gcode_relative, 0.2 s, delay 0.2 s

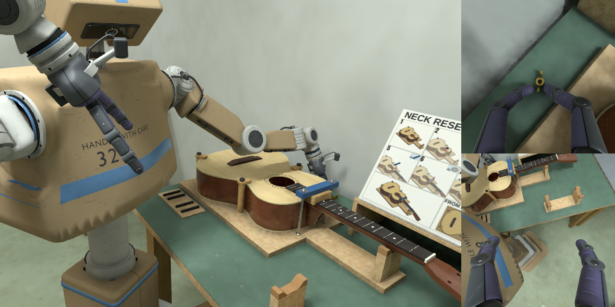R 232 -163 433, 32 46 -83, 69 -71 -13, 126, tips 0 -74 146, 0 74 147. L 461 675 29, 46 10 -88, 23 -97 1, 16, tips 0 18 145, 0 -15 145. Base. Camera 579 -573 612, -37 86 -35, 91 41 4

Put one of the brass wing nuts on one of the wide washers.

T2 G91 G1 X0.5 Y0.3 Z-0.7 A0.0 B0.0 C0.0 S20.0
